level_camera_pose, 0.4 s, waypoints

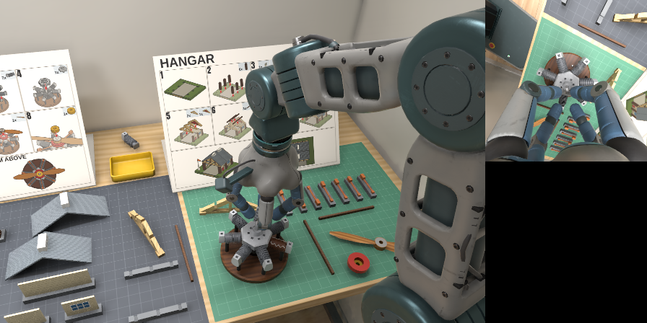R 65 563 471, 1 100 0, 5 0 100, 27, tips 0 -23 157, 23 0 157, 0 23 157, -23 0 157. Base. Camera 688, 3 68 73, 100 -5 0
R516641368501600500505500600027t500500500i500500500m500500500r500500500 B500500500

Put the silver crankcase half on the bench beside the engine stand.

R514646366500600500508500600027
